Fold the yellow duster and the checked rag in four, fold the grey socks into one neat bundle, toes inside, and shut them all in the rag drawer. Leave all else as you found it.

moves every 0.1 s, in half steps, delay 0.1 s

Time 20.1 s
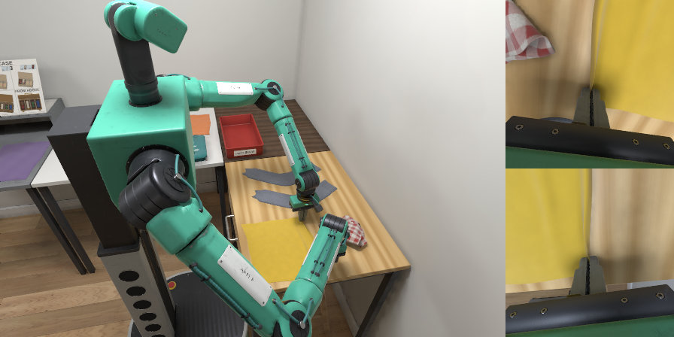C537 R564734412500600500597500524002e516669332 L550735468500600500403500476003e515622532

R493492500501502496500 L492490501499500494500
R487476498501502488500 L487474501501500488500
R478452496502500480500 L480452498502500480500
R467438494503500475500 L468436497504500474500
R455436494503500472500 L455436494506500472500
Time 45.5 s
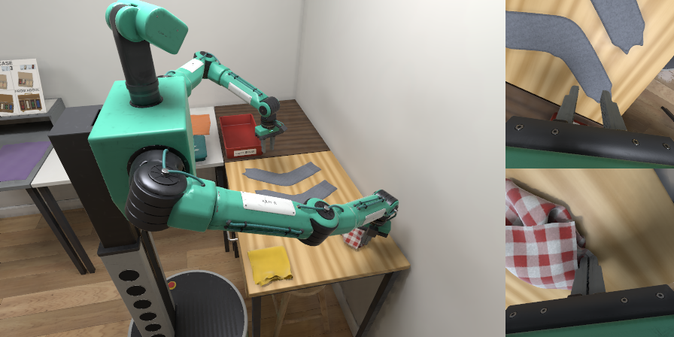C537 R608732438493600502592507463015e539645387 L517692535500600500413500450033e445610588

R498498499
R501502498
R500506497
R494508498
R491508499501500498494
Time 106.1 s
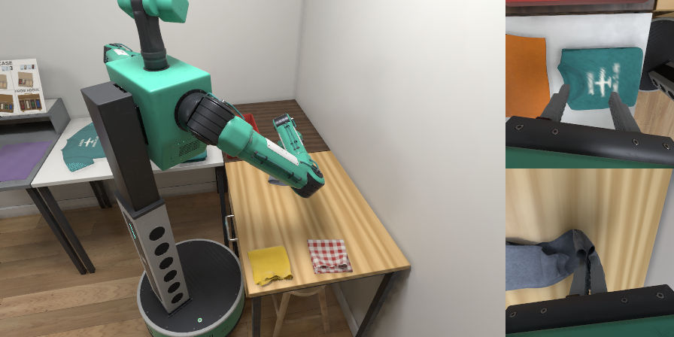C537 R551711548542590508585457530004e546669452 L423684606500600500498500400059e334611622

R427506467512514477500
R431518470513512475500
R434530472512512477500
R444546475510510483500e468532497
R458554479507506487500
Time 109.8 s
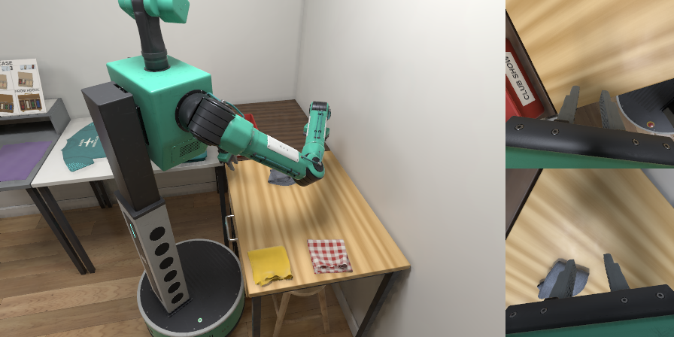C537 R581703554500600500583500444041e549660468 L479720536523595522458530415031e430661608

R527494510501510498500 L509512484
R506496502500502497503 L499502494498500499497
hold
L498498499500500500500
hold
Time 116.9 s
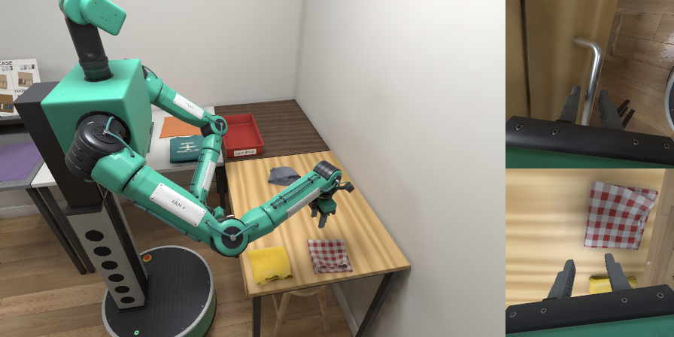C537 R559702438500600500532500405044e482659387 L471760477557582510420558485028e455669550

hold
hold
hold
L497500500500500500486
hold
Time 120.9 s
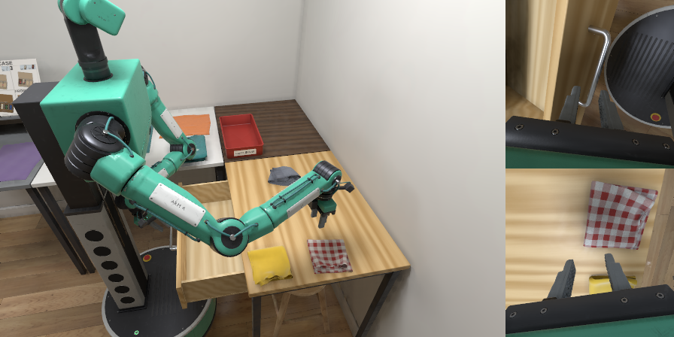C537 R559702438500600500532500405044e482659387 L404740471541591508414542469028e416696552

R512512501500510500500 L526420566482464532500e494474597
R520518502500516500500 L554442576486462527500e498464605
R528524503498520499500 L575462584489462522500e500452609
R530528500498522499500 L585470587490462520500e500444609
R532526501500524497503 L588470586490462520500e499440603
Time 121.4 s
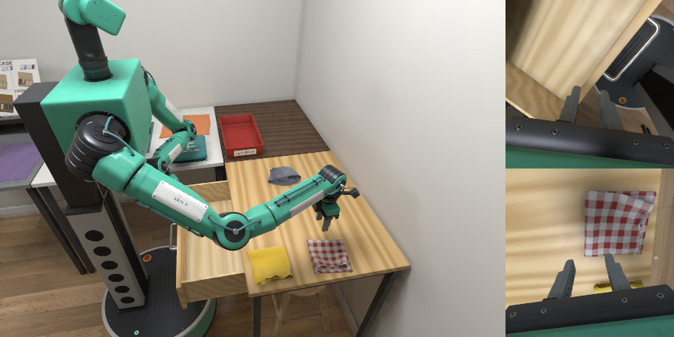C537 R565707439499600500520500402044e484658391 L417726489517598506422517440028e415688574

R530526500501524498500 L588472586490462517500e499438593
R527526500501522498500 L590472580491464516509e499438580
R520522500498516499500 L598474569493466513500e508446557
R513516499498508499500 L608478556496468509512e520458534
R504514498501504498500 L617480543498470503500e532470513
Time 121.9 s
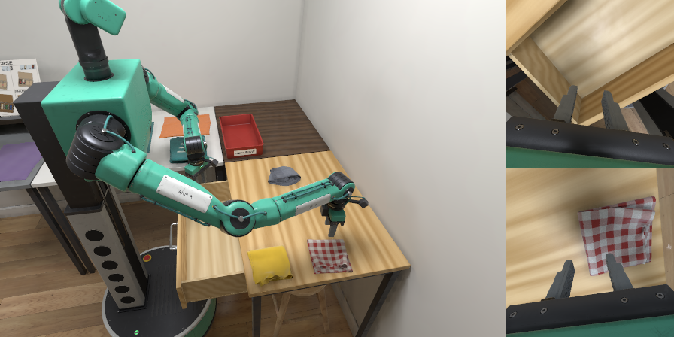C537 R572714439500600499501499400047e487655400 L443719510500600500445500416046e415672597

R500510497 L623480535500472500511
R497510498 L623482532501472498500
R497510500 L621484534501472498512
R497512500 L621484534501472498500
R498510499 L623482532501472498511
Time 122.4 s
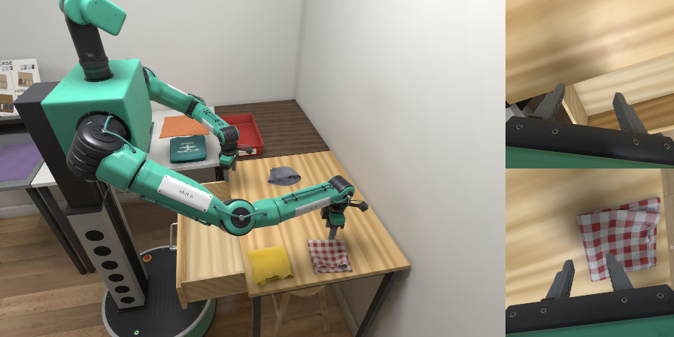C537 R573718439500600500500500400047e487656401 L477715520499600500470500405072e425666597

R497510498 L624482533498472499500
R497510498 L621482534498474499512e557478472
R496512499 L621482534501474498500
R497510500 L621482534501472498511
R497510500 L620482532501472498500
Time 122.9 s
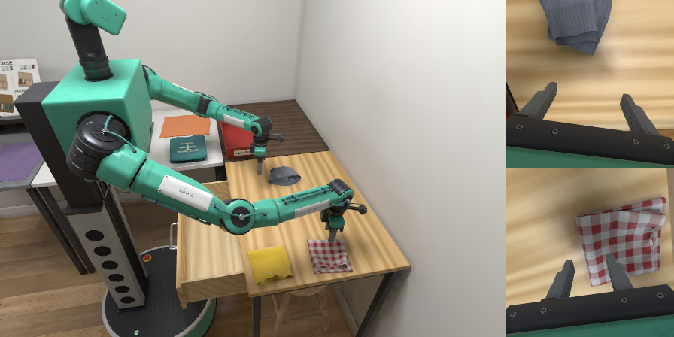C537 R573722439500600500500500400047e486656403 L515710530498600499498499400106e442661588

R498508499 L614482531501474498504
R496506499 L587488523501482498500
R496502499 L557492514502488497500
L527494507502494497500
hold
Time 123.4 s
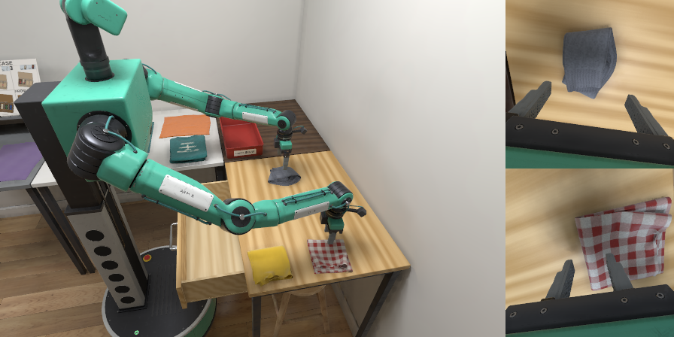C537 R573724439500600500500500400047e486657403 L536707536499600500514500401110e454656579

hold
hold
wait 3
R497498498
hold
hold
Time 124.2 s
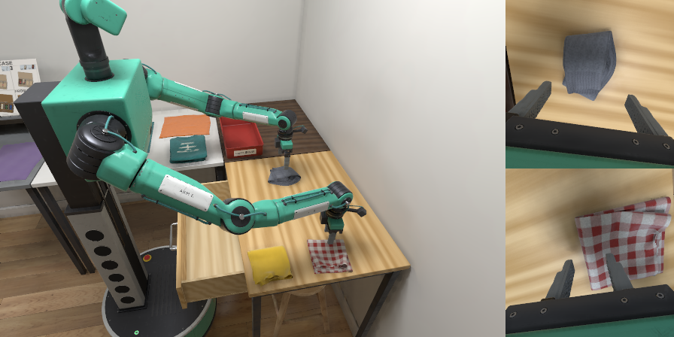C537 R573724439500600500500500400047e486657403 L536707536500600500514500401110e453656579

hold
R496504499497500500500
R496516499494500501500
R497526500494500501500
R497532498493500500500
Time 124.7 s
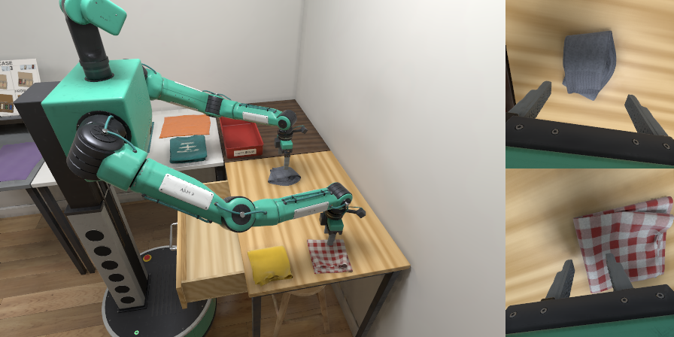C537 R573728438499600497500497400047e487656407 L536707536500600500514500401110e453656579

R496532499
R494524498
R496516495
R497510490
R496508485498500499488
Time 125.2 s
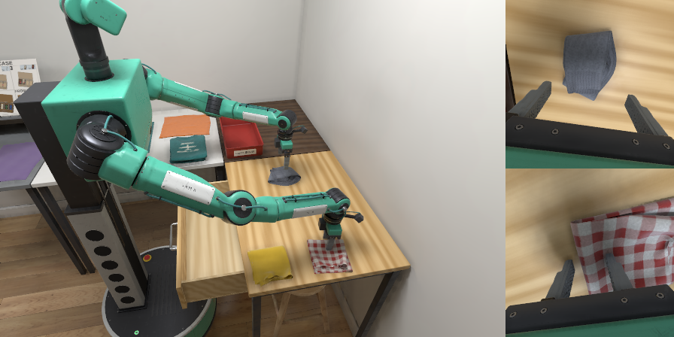C537 R573734438500600495500495400047e487655410 L536707536500600500514500401110e453656579

R496506482
R496506478499500502476
R494506481
R493504485500500500490
R495504484500500500490
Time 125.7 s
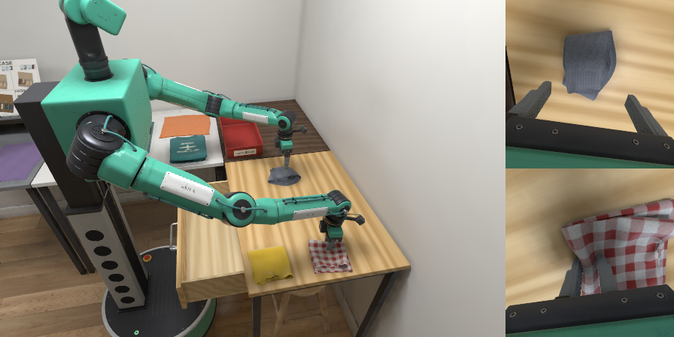C537 R573733435500600494500494400015e487656409 L536708536500600500514500401110e454656579

R494504488500500500493
R494504491500502500493
R494504495500500500495
R494506495500500500495
hold
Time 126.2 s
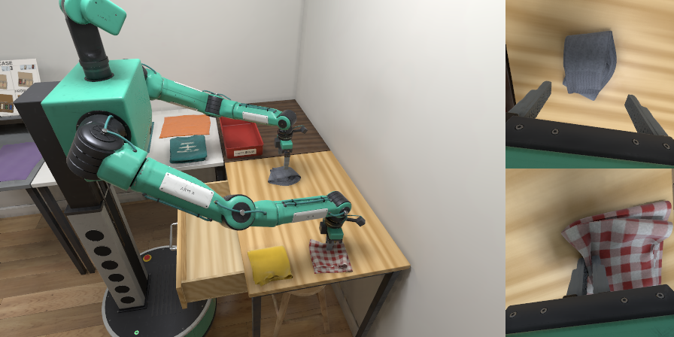C537 R573733434501600494501494400009e486656407 L536707536500600500514500401110e453656579

hold
R493486490
R493464485
R495430479
R489404477
R474390481
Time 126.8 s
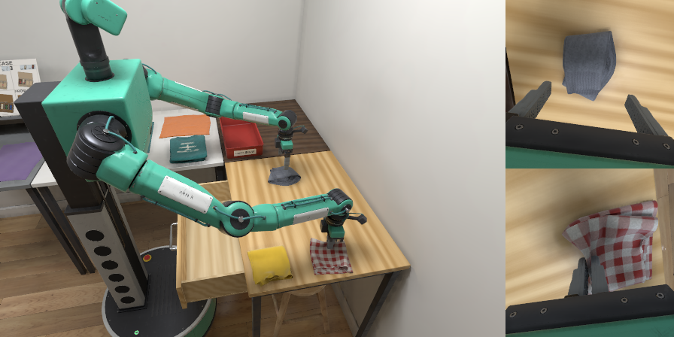C537 R573726431501600494500494400006e485658400 L536708536499600500514500401110e454656579

R457388491
R440396498500500503500
R424412506500498503500e481508452
R401444514500496503500e469520451
R384470520502496501500e466516438
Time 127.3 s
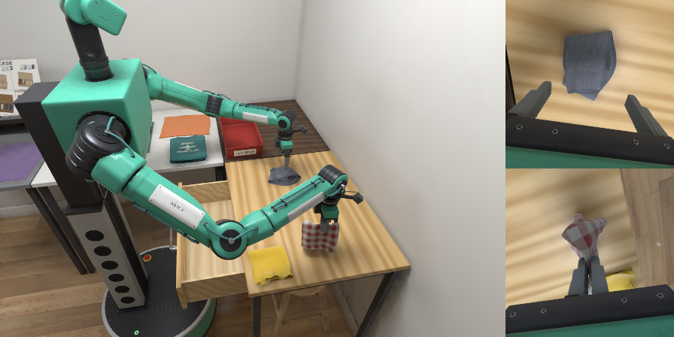C537 R560699429501600495501495400006e481660384 L536707536500600500514500401110e453656579

R375490523502496501500e471496424
R371496525502494504500e480474419
R368500525502494504500e486462423
R368500525503494502500e485472439
R368500525503494502500e483480455
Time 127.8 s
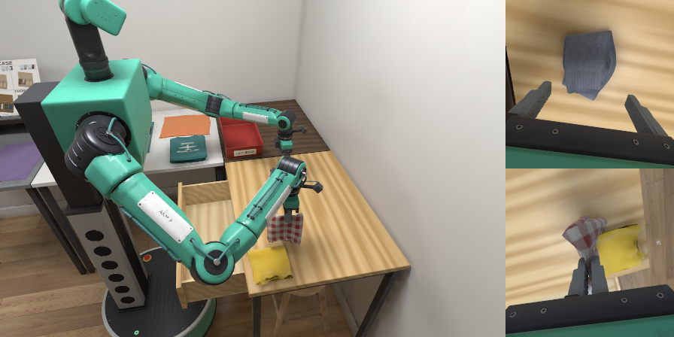C537 R524695436501600496506496400006e472656360 L536708536499600500514500401110e454656579

R367500527502494504500e482494470
R368500528502494504500e480510483
R368500528503494502500e489502487
R370500527503494502500e493502493
R370498527503494502500e493512503
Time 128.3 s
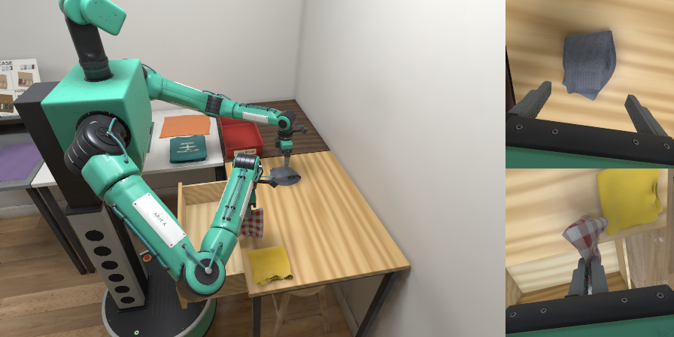C537 R489695443501600498512498401006e468656354 L536708536500600500514500401110e454656579

R371500528503494502500e503508512
R378500525502494501500e508510520
R404498520502494501500e510506520
R435498515e515496516
R468498507e513492509
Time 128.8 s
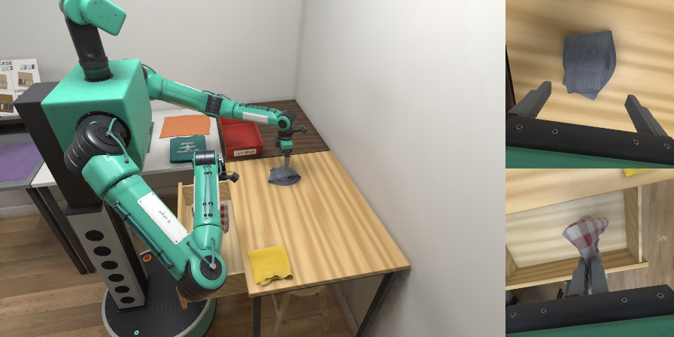C537 R460695449500600500517500401006e469657358 L536707536500600500514500401110e454656579

R489500502
hold
R497498500
hold
hold
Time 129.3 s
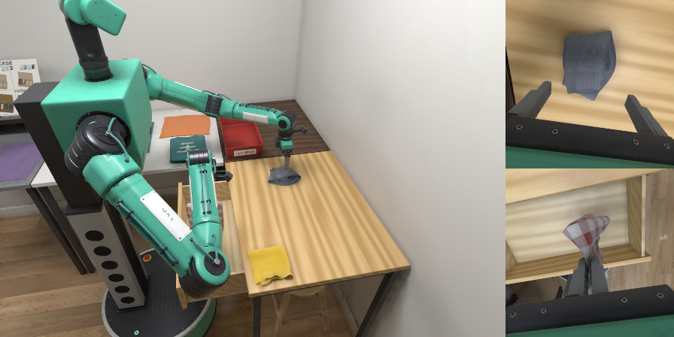C537 R457695449500600500517500401006e470657359 L536707536500600500514500401110e454656579

R499500502
hold
hold
hold
hold
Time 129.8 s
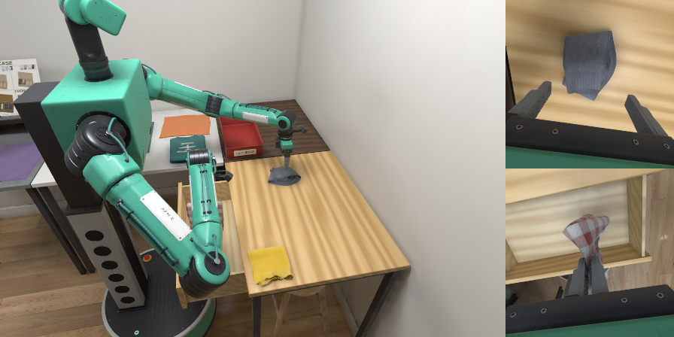C537 R458696449500600500517500401006e470657359 L536708536500600500514500401110e454656579

hold
hold
hold
hold
hold
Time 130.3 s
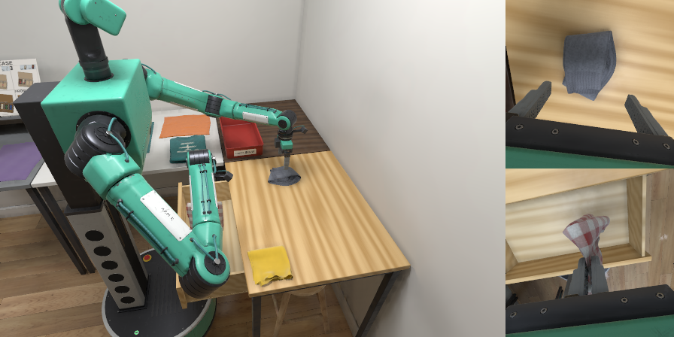C537 R457696449500600500517500401006e470657359 L536707536500600500514500401110e454656579

hold
hold
hold
hold
R497520500
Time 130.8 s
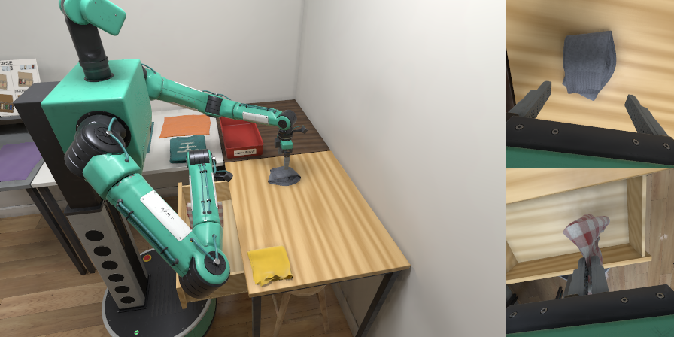C537 R457696449500600500517500401006e470657359 L536707536500600500514500401110e454656579

R496548502
R496584502500498500500
R498610503
R496622505e468532499
R495622511e476532510
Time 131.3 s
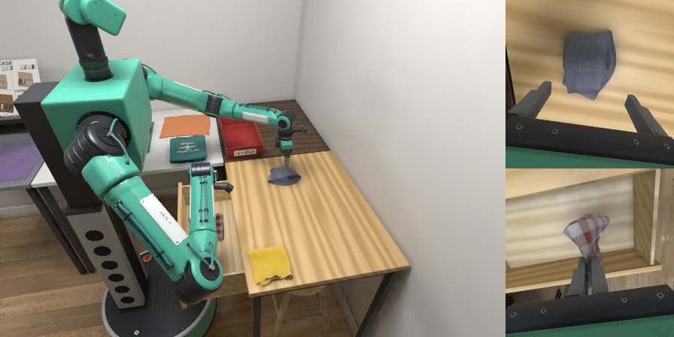C537 R457716450499600500518500402006e463664358 L536707536500600500514500401110e454656579

R493614527
R490602545498500499500
R485588561496500499500
R484578573492500497500
R484572580486498495500e502548613
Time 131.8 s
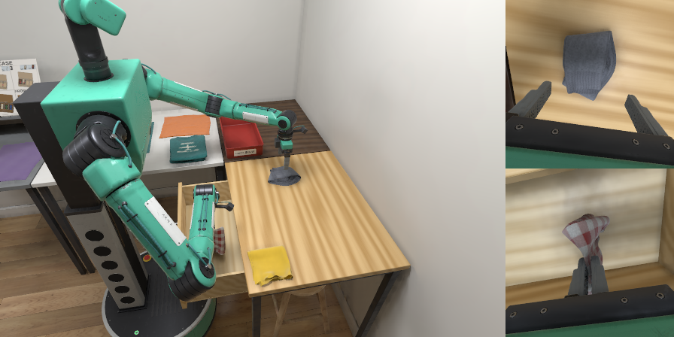C537 R456743459499600498518498402006e459675368 L536707536500600500514500401110e454656579

R484568580479498495500e501544629
R484564577472500494500e494538641
R483562574466500493500e485532650
R486554571464500491500e477522651
R486544567464500491500e469512648
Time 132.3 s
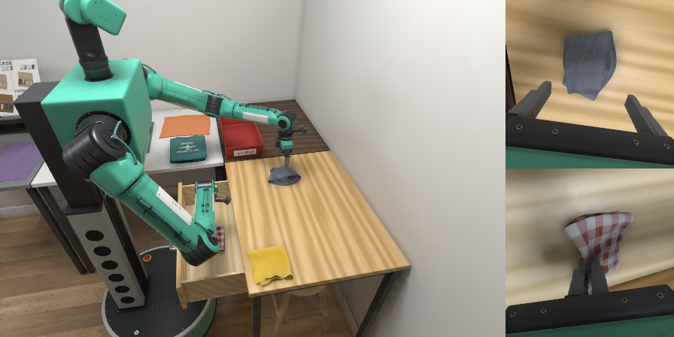C537 R452762480504597475518475405006e457687404 L536708536500600500514500401110e454656579

R487534565470500493500
R487526562476500495500
R490514545485498497500e474488587
R494504528494498498520e492486551
R499500512e501490523
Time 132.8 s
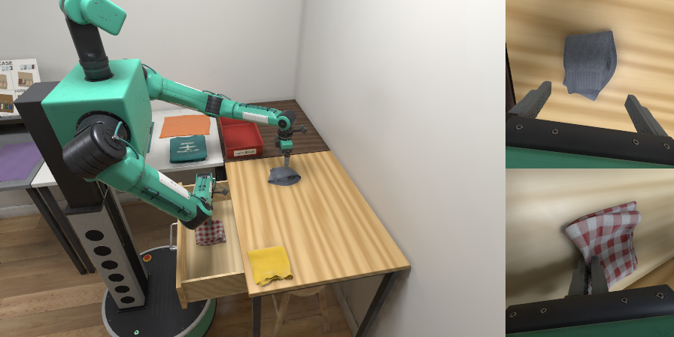C537 R448771497509587451516450415006e448687438 L536708536500600500514500401110e454656579

hold
hold
hold
hold
hold
R500500497
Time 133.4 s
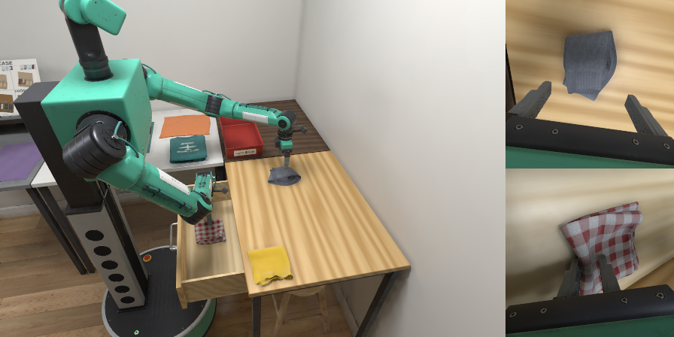C537 R448771499509587451516450415026e448686441 L536708536500600500514500401110e454656578

R501500496
hold
R500500497
hold
hold
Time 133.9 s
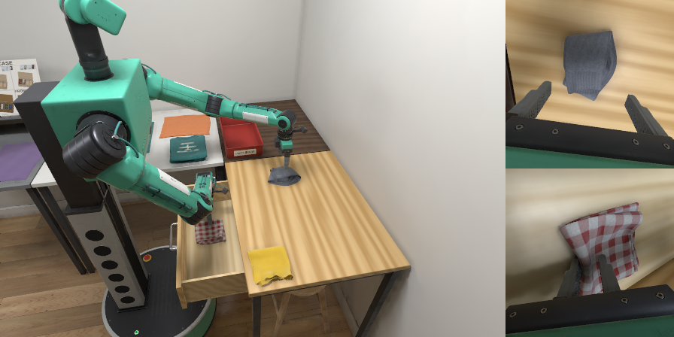C537 R448772499509587451516450415026e448686440 L536708536500600500514500401110e454656578

hold
Re519486508
Re534472517
Re540464524
Re537464524
Re534462527
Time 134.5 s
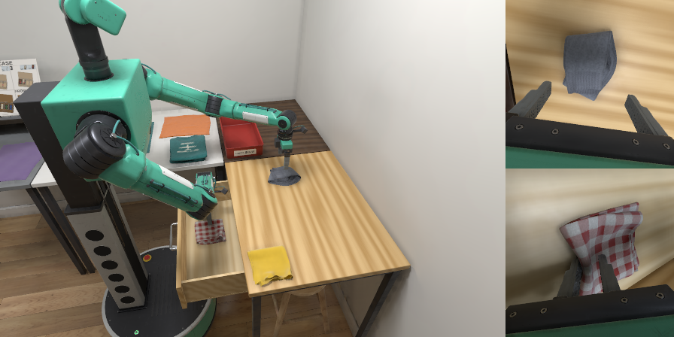C537 R448772499509587451516450415026e456679445 L536708536500600500514500401110e454656578

R499494502
R499490509
R494472515
R495444521
R497416518507502500500
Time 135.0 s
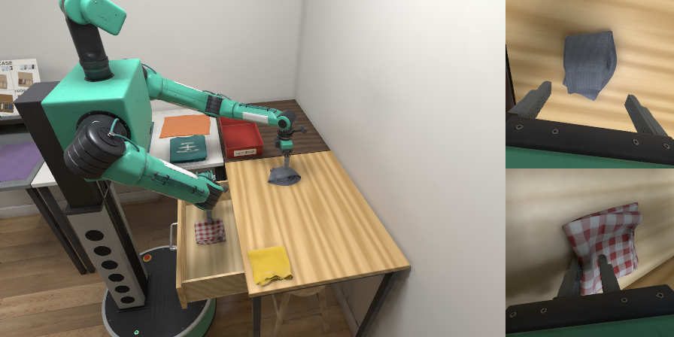C537 R448767501509587451516450415026e460675448 L536707536500600500514500401110e454656579

R500392510518502503500e565462461
R504380501531500505500e579456431
R508376496544500507500e579458404
R513382489550500509500e569462384
R518392481549500511500e555464379
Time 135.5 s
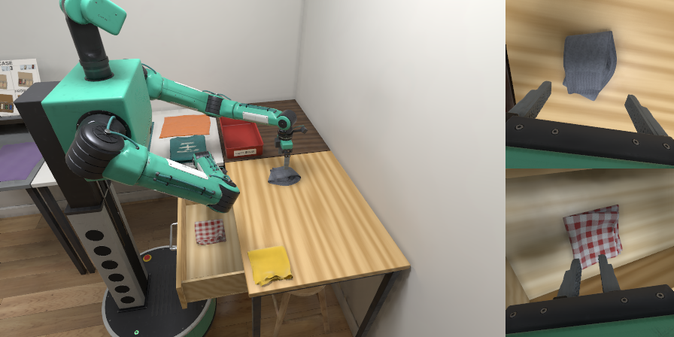C537 R449737503505597476518476405026e479664427 L536708536500600500514500401110e454656578

R534416460539500508503
R554448433522500504500
R568472413509500501503
R576484402e516458386
R578486399499502502503e509452388
